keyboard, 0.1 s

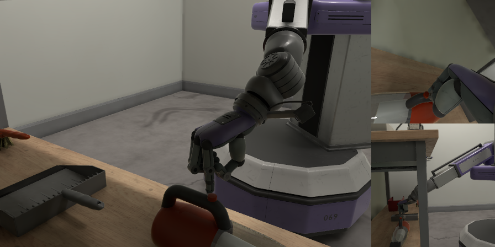R 46 268 441, -15 97 -17, -90 -21 -39, 0, tips 22 45 80, 18 50 119, 6 37 88, -9 31 78, -20 32 71. Camera 438, 0 33 94, 100 -1 0

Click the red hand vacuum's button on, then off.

> f2
